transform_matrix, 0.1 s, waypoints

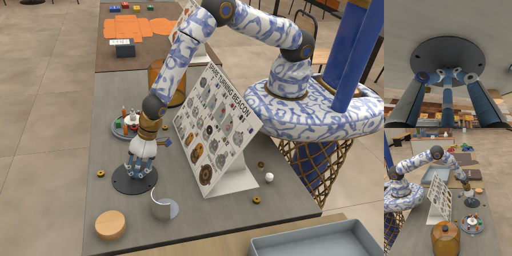R 635 151 16, 29 10 -95, 15 98 15, 0, tips 0 -6 146, 4 4 147, -6 3 147. Base. Camera 635 848 722, -20 -77 -60, -97 23 4
matrix: -0.944 0.151 0.292 0.635 0.188 0.977 0.102 0.151 -0.270 0.151 -0.951 0.016; gripper: 0.000; thumb: 0.000 -0.006 0.146; index: 0.004 0.004 0.147; middle: -0.006 0.003 0.147
base: 0.000 0.000 0.000

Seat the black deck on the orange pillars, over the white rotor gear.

matrix: -0.945 0.151 0.289 0.624 0.187 0.977 0.100 0.140 -0.267 0.149 -0.952 0.015; gripper: 0.012; thumb: 0.000 0.008 0.137; index: -0.016 -0.009 0.132; middle: 0.014 -0.008 0.132
